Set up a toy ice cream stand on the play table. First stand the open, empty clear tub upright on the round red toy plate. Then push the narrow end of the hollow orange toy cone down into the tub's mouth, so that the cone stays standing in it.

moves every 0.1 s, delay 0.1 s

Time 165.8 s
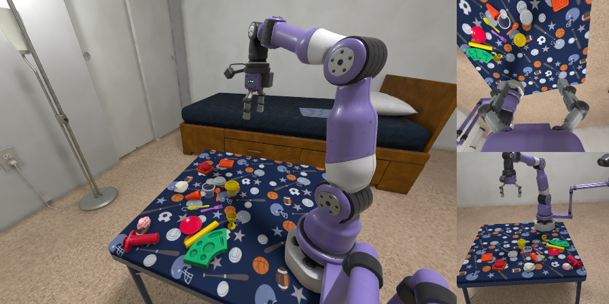C529 R519539376500600500553500585082

hold
R498503500
R495507499500499500494
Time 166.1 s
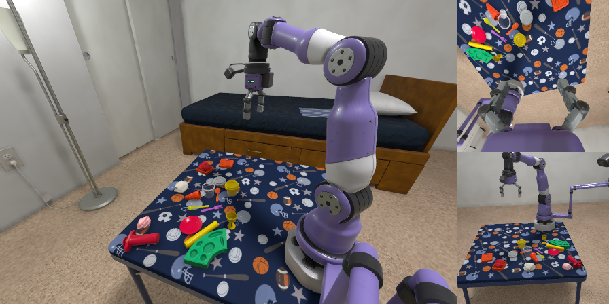C529 R519539376500600500553500585082

R489514497500496500500
R483521496500494500489
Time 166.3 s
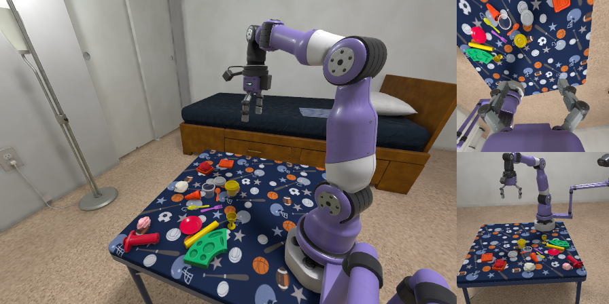C529 R516542376500600500551500586080

R478529496500493500500
R473536495500491500495
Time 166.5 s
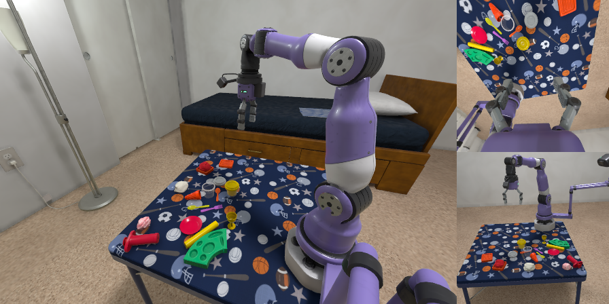C529 R511549375500600500546500589071

R469540494500489500500
R468542493500487501496
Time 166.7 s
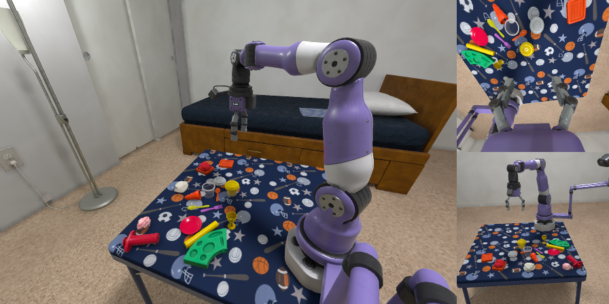C529 R505557374501600500539500592066

R468542494500485501500
R468543494500485501500
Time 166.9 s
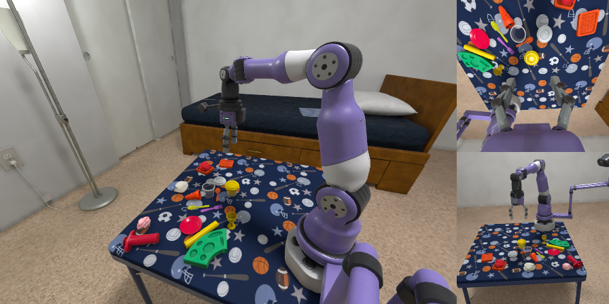C529 R498567372501600500528500596062

R470543494500486501500
R472542494500488501500
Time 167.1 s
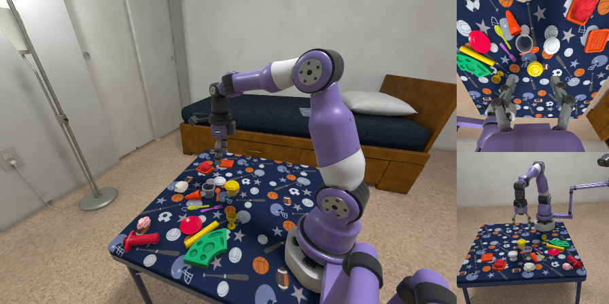C529 R491576371500600500518500598062

R476538495500490500500
R482532497501492500500
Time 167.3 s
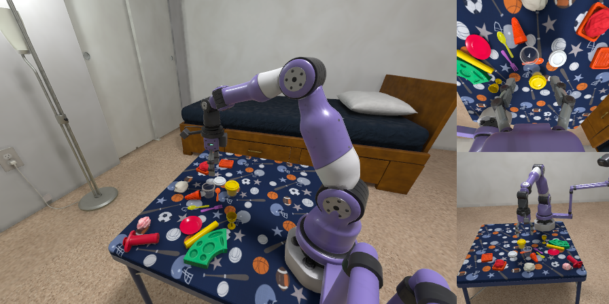C529 R486585369501600500510500599062

R488524498501494501500
R493516499500496501500
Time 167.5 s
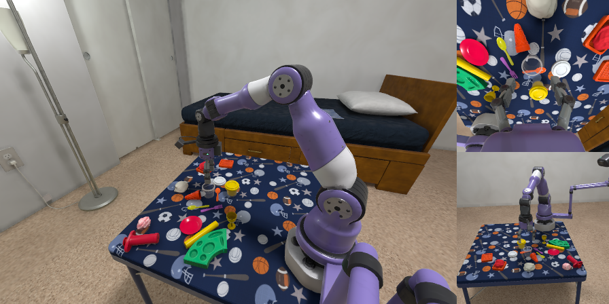C529 R483591369501600500505500600062

R497509500
hold
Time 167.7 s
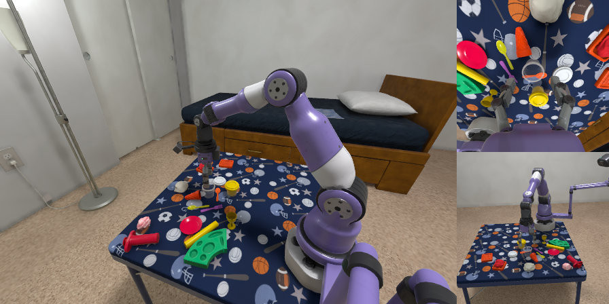C529 R482593369500600500504500600062

hold
R500501500
R500508501
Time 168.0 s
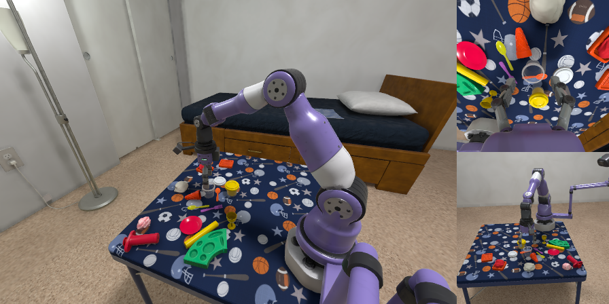C529 R482593369500600500504500600062

R500514501
R500515500
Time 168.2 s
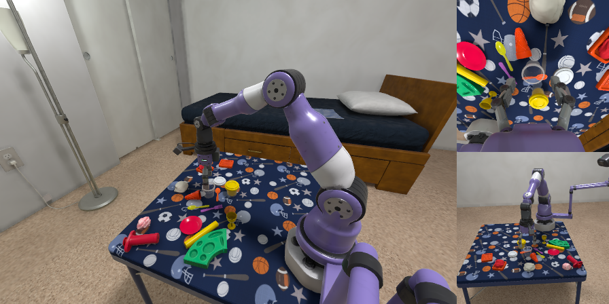C529 R482595369500600500504500600062

R500514500
R500511500
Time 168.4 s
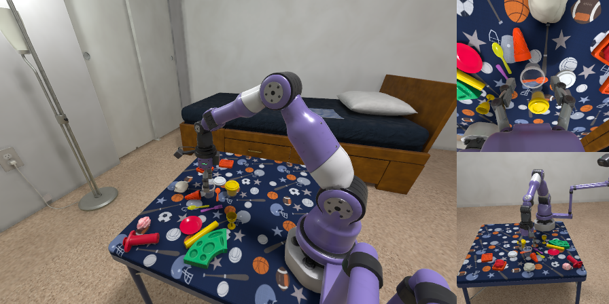C529 R482599369500600500504500600062

R500507500
R500503500
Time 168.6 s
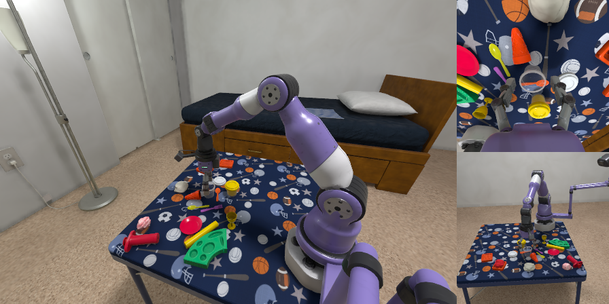C529 R482601369500600500504500600062

R500501500
hold
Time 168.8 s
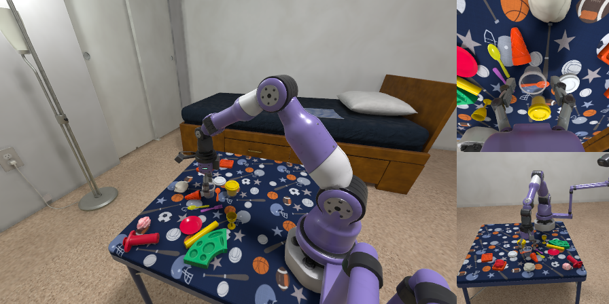C529 R482602369500600500504500600062

R500500500500500500477
hold
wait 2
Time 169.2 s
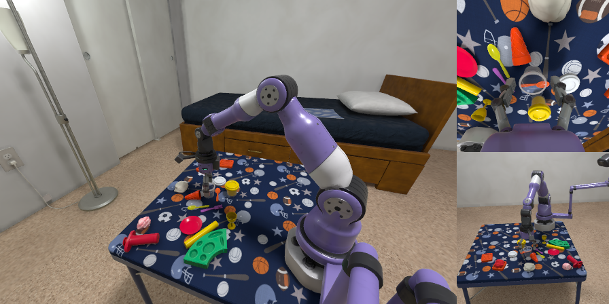C529 R482602369500600500504500600062

hold
hold
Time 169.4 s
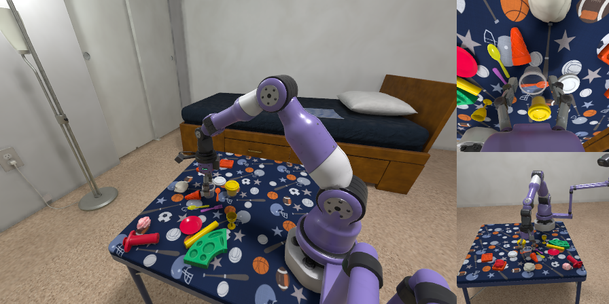C529 R482602369500600500504500600042

hold
hold
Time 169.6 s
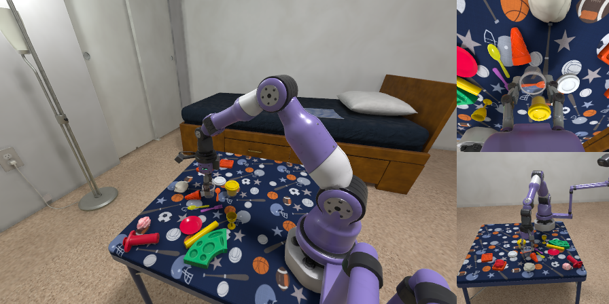C529 R482602369500600500504500600041

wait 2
R500494500
R500486498
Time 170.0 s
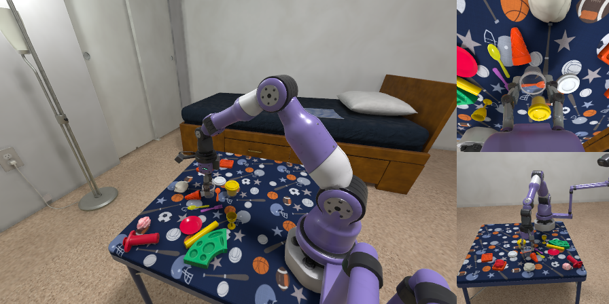C529 R482601369500600500504500600041

R497478491500499500500
R494473481500497500500
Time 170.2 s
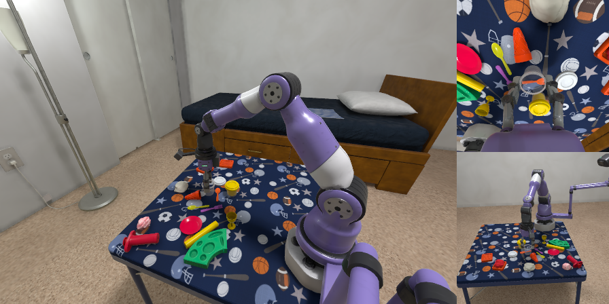C529 R481596367500600500504500600041

R490474467500495500500
R487480456500495500500
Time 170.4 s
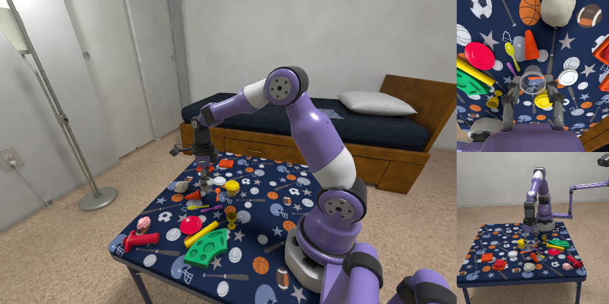C529 R479590360500600501500499600041

R485490450499494500500
R486500449499493500500
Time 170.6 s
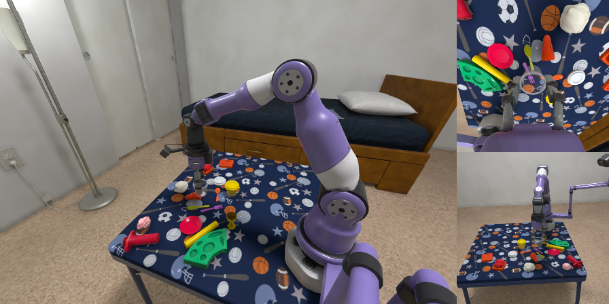C529 R476587350500600501496499600041

R488511458499493500500
R491518470499494500500
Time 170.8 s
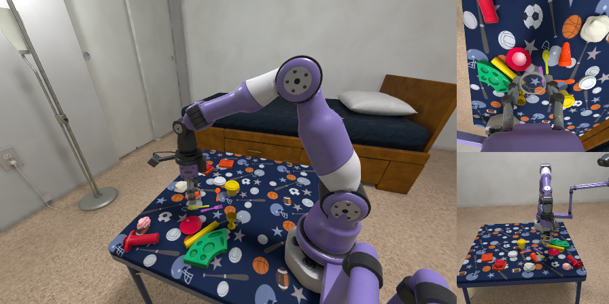C529 R474589340500600501491499600041

R495519483499496500500
R498515492
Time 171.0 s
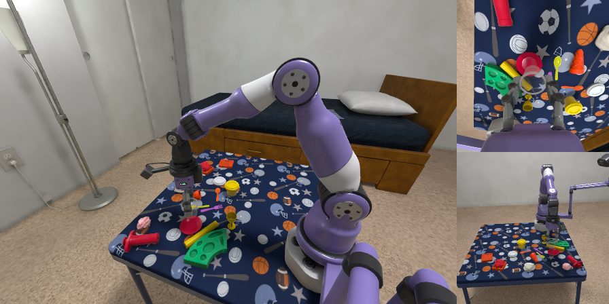C529 R472593336500600501487499599041

R500508497499499500500
hold
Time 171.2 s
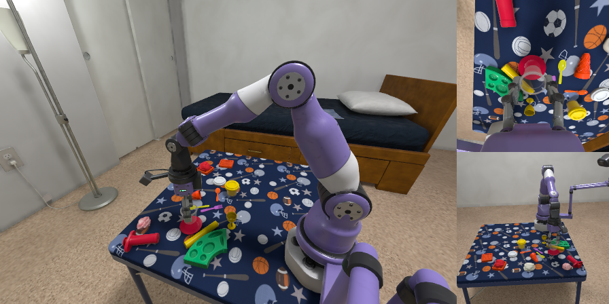C529 R472595335500600500487500599041

hold
hold
R500505500
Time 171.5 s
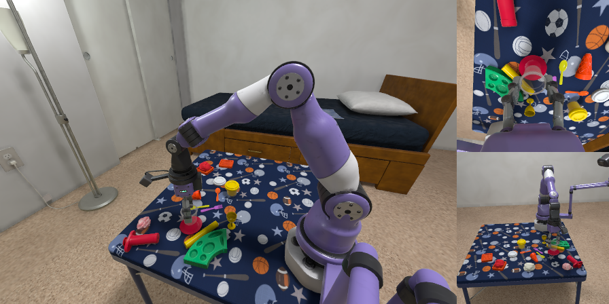C529 R472595335500600500487500599041

R500510500
R500511500
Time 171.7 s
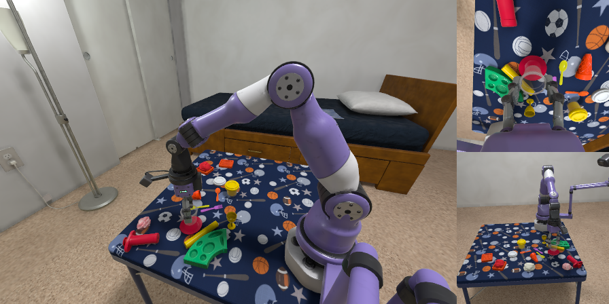C529 R472597335500600500487500599041

R500509500
R500507500
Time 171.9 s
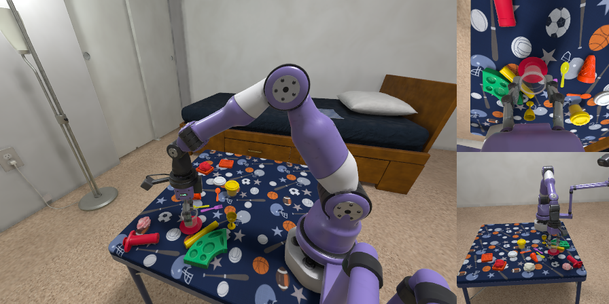C529 R472599335500600500487500599041

R500505500500500500517
R500503500
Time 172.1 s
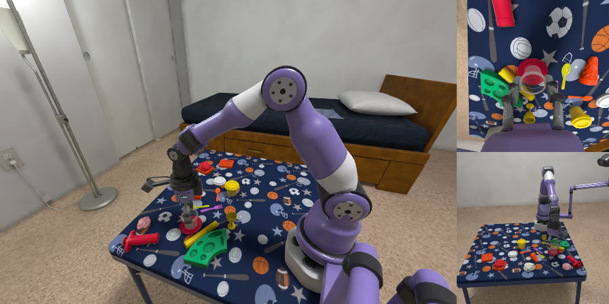C529 R472600335500600500487500599041

hold
hold
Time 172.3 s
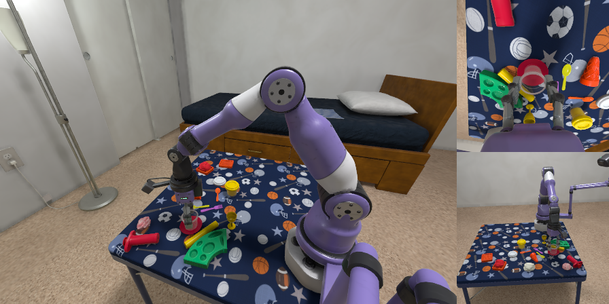C529 R472601335500600500487500599050

hold
hold
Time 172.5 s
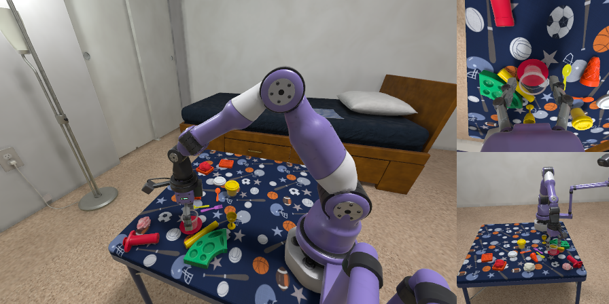C529 R472601335500600500487500599059

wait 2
R500492500
R500485502
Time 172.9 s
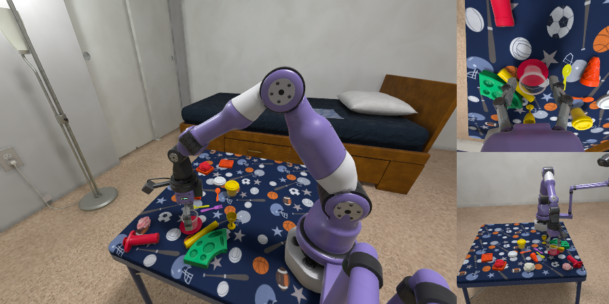C529 R472601335500600500487500599059

R501486510500500503500
R502489522499499507500
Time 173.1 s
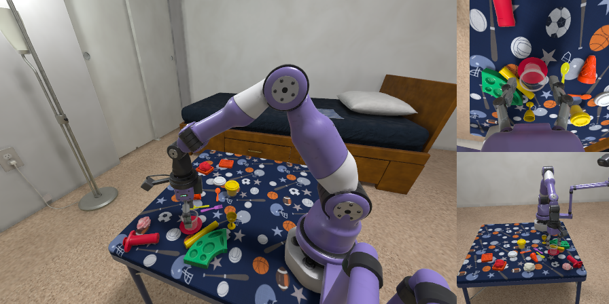C529 R472597336499600500487500599059

R504492537498497512500
R505496548497497516492
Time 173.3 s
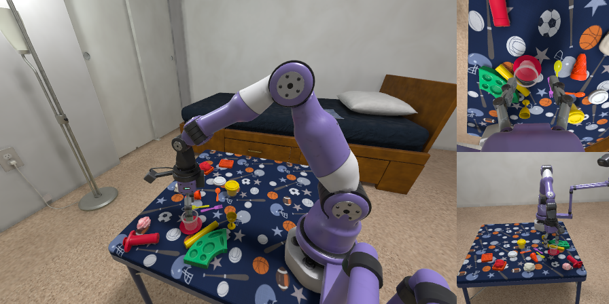C529 R473595342493600498485500599059

R505499550497497519500
R505501544498497518500
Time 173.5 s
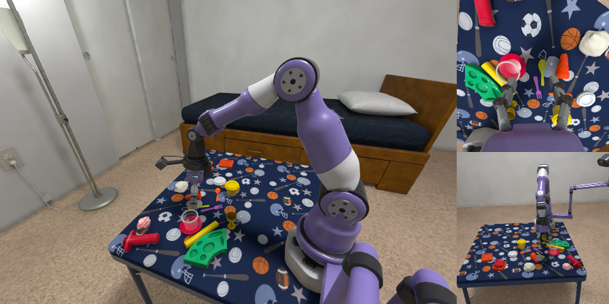C529 R474594353479598495483501599059

R503503531498498514500
R501504519499499510500
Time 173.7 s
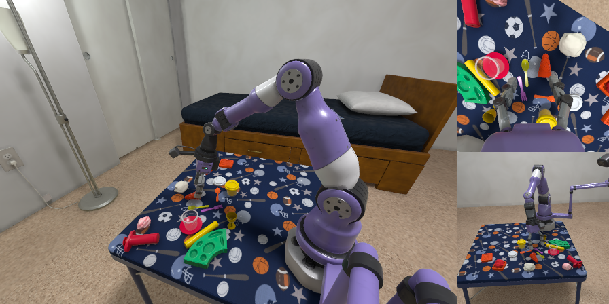C529 R475594362467594493481501598050

R500503509500499506500
hold
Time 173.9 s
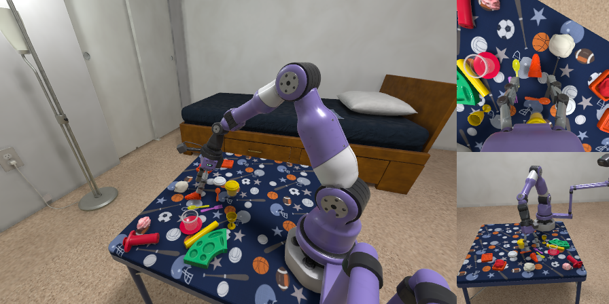C529 R475595365461592492480500598051

hold
R500500500
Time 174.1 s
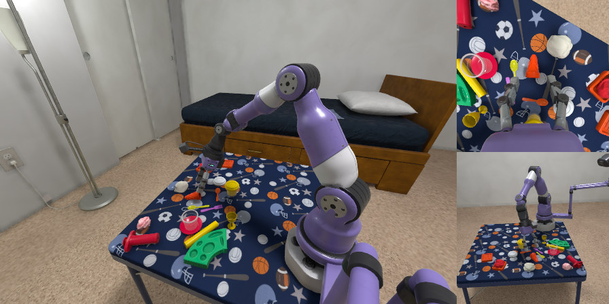C529 R475595366460591492479500598051

R500501500500501500500
R500506500500504500500
R500512499500508500500
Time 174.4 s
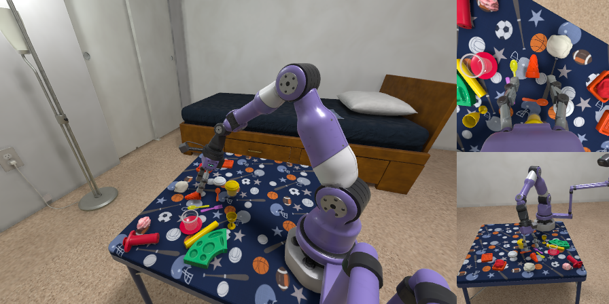C529 R475596366460591492481500598051

R500516498500507500500
R500517498500505500500
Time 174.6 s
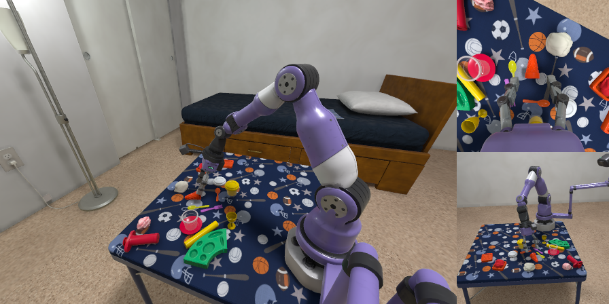C529 R475599365459591495487500599051

R500515499
R500511500
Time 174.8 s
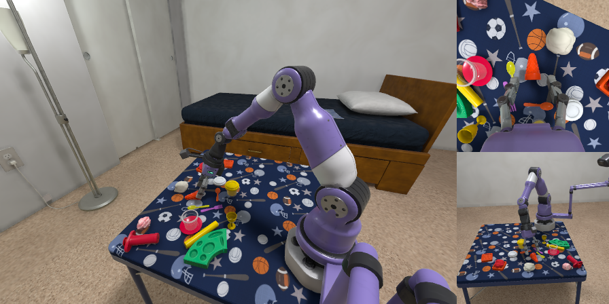C529 R475603365459591496490500599051

R501507500
R501505500
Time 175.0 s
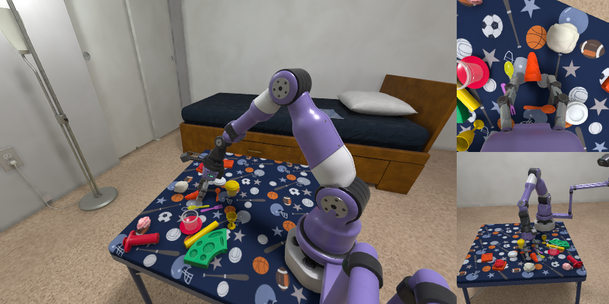C529 R475605365459591496490500599051

R500503500
hold
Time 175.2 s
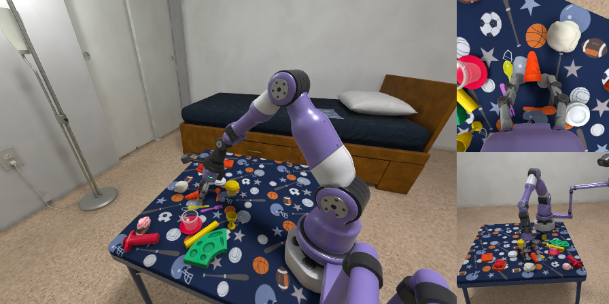C529 R475606365459591496490500599051

hold
R500500500500500500479
hold
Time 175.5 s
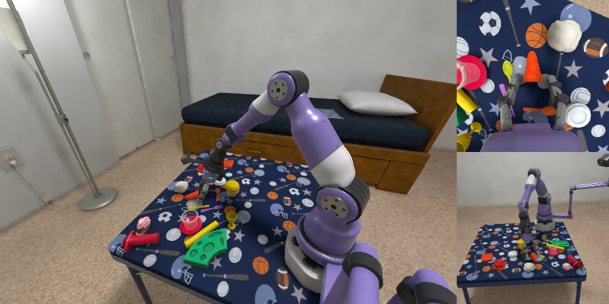C529 R475606365459591496490500599051

hold
hold
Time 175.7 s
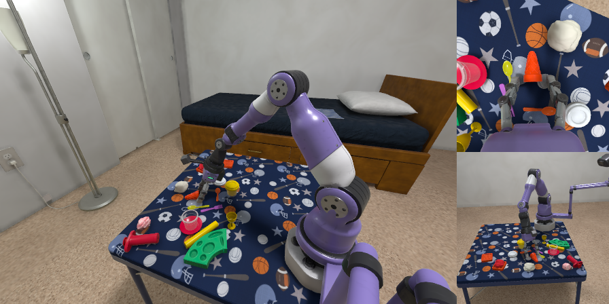C529 R475606365459591496490500599034

hold
hold
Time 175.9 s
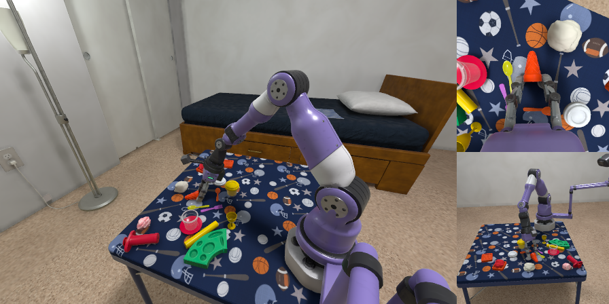C529 R475606365459591496490500599032

hold
R500500500500500500496
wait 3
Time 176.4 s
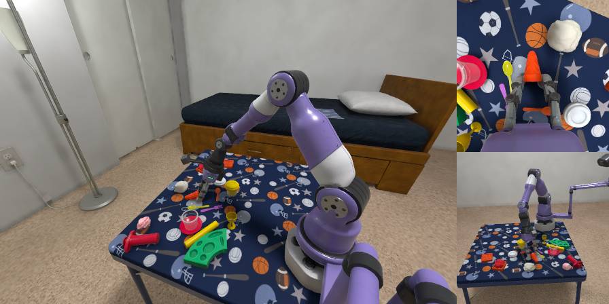C529 R475606365459591496490500599032

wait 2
R500495500501499499500
R500490500502498498500
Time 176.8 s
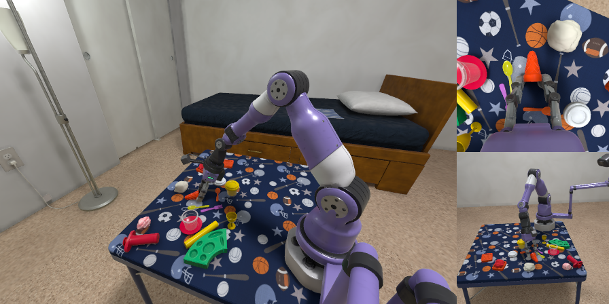C529 R475606365460591496490500599032

R499487498506494494500
R499486497509490491500
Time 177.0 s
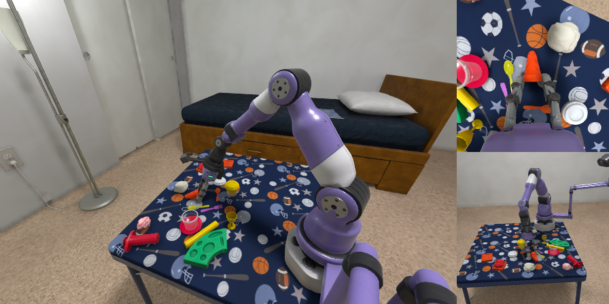C529 R475603365462592497487498599032

R499486496510489490500
R499487494511488490500
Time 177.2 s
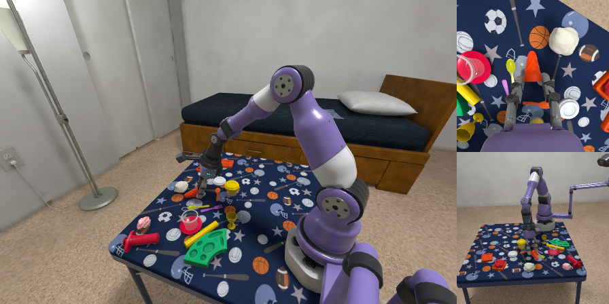C529 R475600364469595502478491597032

R499488492511488490500
R499489492511488490500
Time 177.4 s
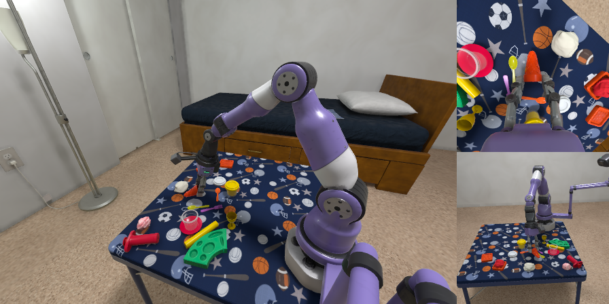C529 R475597363476597507469485594032

R499490491510488489500
R499490491510488489500
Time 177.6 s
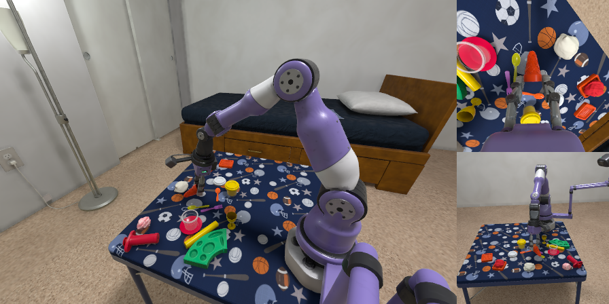C529 R475595361483598514459480589032

R499490490511488490500
R498490489511488490500
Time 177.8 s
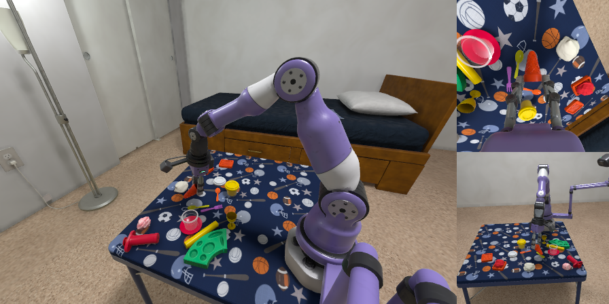C529 R474592359489597520449477583032

R498491489511488490500
R499492489511488489500
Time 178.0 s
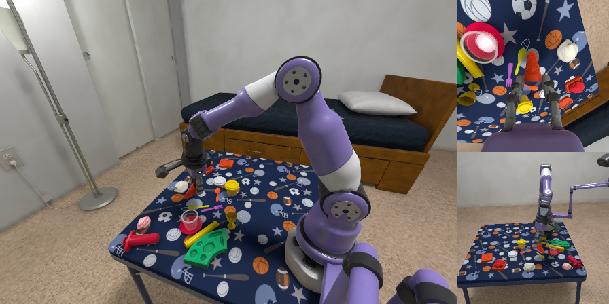C529 R474590356494596528440475576032

R499492489511488489500
R499493488510488490500
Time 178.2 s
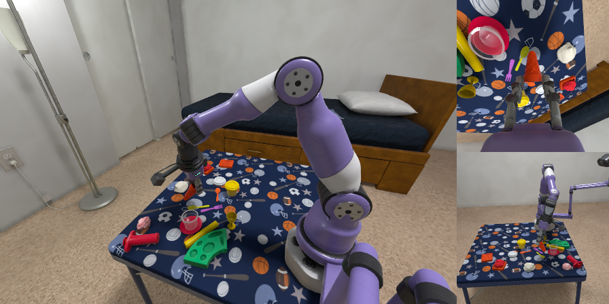C529 R474588354499593536431474567032

R498493488510488490500
R498494488511489490500
